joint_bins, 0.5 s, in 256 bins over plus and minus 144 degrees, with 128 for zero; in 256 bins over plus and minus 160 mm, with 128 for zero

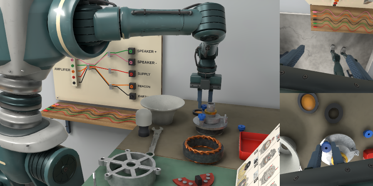R joints 93 60 -118 83 -85 65 7, 483 -406 83, 0 0 -100, 25 -97 0, 25. L joints 72 -24 60 101 103 115 110, 442 372 251, 0 0 -100, 0 -100 0, 110. Torso joints 501. Base. Camera -543 -737 481, 81 49 -31, 51 -86 -2

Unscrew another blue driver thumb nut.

128 128 128 128 128 129 71 43 128 128 128 128 128 128 128 255 126 128 128 128
